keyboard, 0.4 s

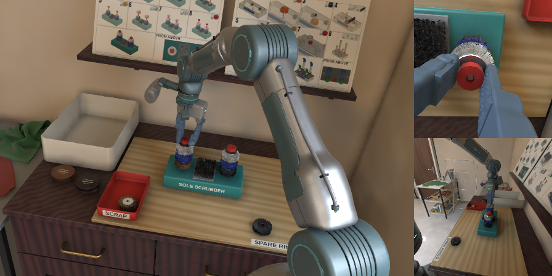R -7 683 1053, -6 100 3, -94 -6 33, 27. Camera 855, 6 54 84, 99 -11 0

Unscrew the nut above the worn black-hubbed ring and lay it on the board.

> d1 s11 q46 x27
